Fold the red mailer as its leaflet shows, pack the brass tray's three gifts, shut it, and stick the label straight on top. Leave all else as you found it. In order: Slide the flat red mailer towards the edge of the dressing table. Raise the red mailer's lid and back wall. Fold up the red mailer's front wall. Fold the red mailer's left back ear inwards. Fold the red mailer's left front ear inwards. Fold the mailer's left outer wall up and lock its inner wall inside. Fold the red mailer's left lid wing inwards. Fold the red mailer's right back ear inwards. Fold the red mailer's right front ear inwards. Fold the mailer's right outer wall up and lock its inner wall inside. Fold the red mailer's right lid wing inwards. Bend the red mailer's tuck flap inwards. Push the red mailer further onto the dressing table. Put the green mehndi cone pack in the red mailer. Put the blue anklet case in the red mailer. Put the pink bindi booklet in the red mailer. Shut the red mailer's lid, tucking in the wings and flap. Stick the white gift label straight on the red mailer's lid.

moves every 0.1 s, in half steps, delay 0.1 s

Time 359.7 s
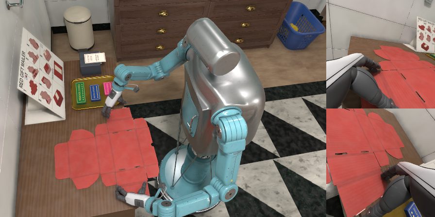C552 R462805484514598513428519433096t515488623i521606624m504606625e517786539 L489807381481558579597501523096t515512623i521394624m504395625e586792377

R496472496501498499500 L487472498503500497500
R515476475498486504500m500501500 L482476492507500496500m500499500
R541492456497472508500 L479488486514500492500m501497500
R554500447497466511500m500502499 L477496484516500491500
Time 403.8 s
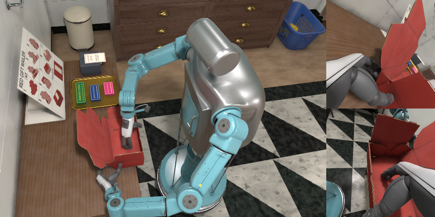C552 R489801442535592520461533414096t515492623i521606624m504608625e489763524 L468798402532518593590464476055t515487624i521417625m504418625e545770356

L515482510494494479500i500502500
L514482509495490477500e521480472
Rm498502501 L510484510497482479500t502501500m500501500e527480470
Rm498502501 L505486512496476481500i500499500m500503500
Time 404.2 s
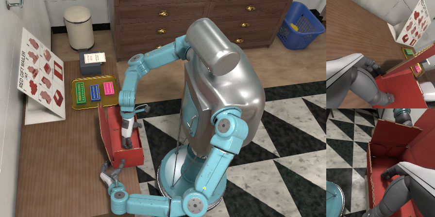C552 R489801442535592520461533414096t515491623i521606624m504608625e489763524 L471794404529517594584448484056t515488625i521418625m504415626e549766351

L504492510496472487500i500499500
Rm498502501 L505494512499470493500t502499500i500501500m500502500
L505498512499468499500t501495500i500504500
Rm498501501 L507502513497468503500t501493499i500505499m500504499
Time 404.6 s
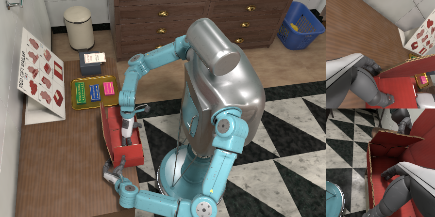C552 R489801442534592520461533414096t515491623i521606624m504607625e489763524 L471793405510518598581441502059t514489625i521418625m504412626e556763345

L507504513497470508500t501492499
Rt500502501 L508506512494472514500t501491499i500504500m500506499
L508510512491478519500t501492499i500504500
L508512512489484524500t500495500i500503500
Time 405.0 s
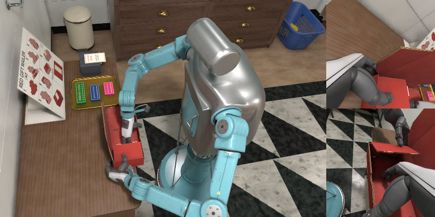C552 R489801442534592520461533414096t516491623i521606624m504607625e489763524 L472793407488522597583448522051t515484624i521422625m504414625e565761341

Rm498500501 L508514509486492526500t500498500
R504518507 L507514507485500528500t499500500i499500500
R508502512t499502500 L504512504489502518500t498502500
R514482515
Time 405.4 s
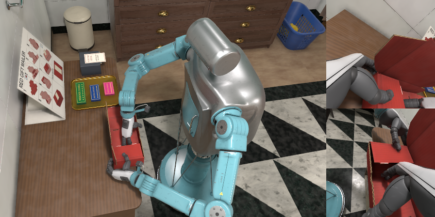C552 R489801442535592520461534414096t516491623i521606624m504609625e489763524 L473795408479527594590467529046t519481624i521423625m504417625e569761340

R514460515506490495500m499497502 Li500501500m500502500
R510446510503480497500t500497500m501498500 Lt497505501i501496501
R504464507503484497500t500495500 Lt497501500i501500500
Li500501500
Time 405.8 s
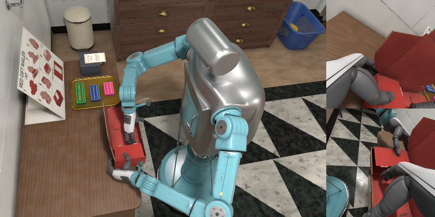C552 R492793445534590526469537412096t515490623i521606624m503606626e488760524 L473795409479527594590467529051t518485624i521421626m504418625e570762341

R499498499m501500499 Lt497498500
R500500497500500500500
R501498499499498501500t500507502i500498501m500498500 Lt497499500
R503480497496492504500t500513501i500492501m500492500
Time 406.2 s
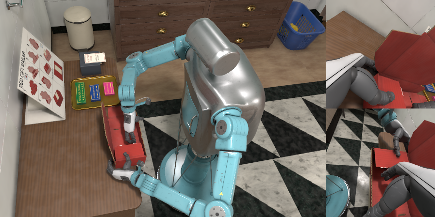C552 R492792445535590527470538412096t515488623i521606624m504606625e487759524 L473795409479527594590467529050t518485624i521422625m504418625e570762341

R505460493490484507500t500515501i500489501m500488500
R506456483488480508500t500511500i500487500m500488500
R502464473487480509500t500510500i500489500m500488500
R503478459487480509500t500511500i500488500m500488500
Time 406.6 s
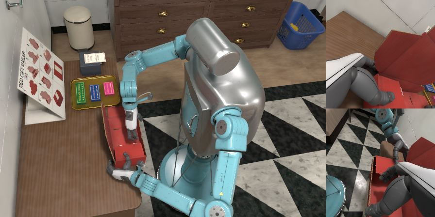C552 R493785443527593524479530407073t515504625i521591625m504593625e486757523 L473795409479527594590467529050t518486624i521423625m504418625e570762341

R505490449488480508500t500505500i500488500m500488500
R506498445488480508500t500503500i500496500m500495500
R506502442487480509500t500503500i500496500m500495500
R506506445487480509500
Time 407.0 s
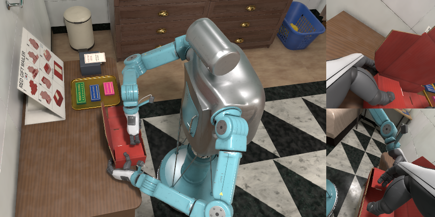C552 R493783432518597519492520402054t515512625i521580625m504581625e485755515 L473795409479527594590467529050t518486624i521423625m504418625e570762341

R506506448487480509500t500503500
R506508451487480509500t500504500i500496500m500498500e502498473
R506508456486480508500t500501500i501500500m500499500
R503510465486480508500
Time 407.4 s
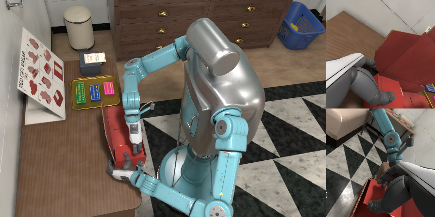C552 R494784420509599511506511401046t515516625i521576626m504577625e486755508 L473795409479527594590467529050t518486624i521423625m504418625e570762341

R500510473487480509500m500501500
R498514483487482509500
R498518489488482508500
R499520493493488504500
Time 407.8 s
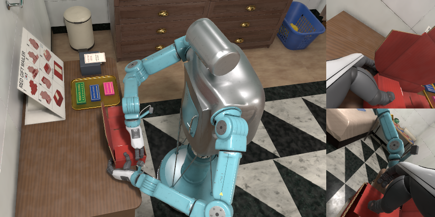C552 R494787415501600502520502402048t515515625i522578626m504578625e487757506 L473795409479527594590467529050t518486624i521423625m504418625e570762340

R502520493
R503520494
R502520496
R500522500
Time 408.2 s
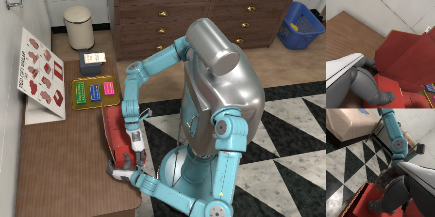C552 R494791413500600500524500403048t515515625i522578626m504578625e488759506 L473795409479528594590467529050t518485624i521423625m504418625e570762340

R500524503t500501500
R497526506
R497528506 Lt499503500i500496500m500499500
R498530507
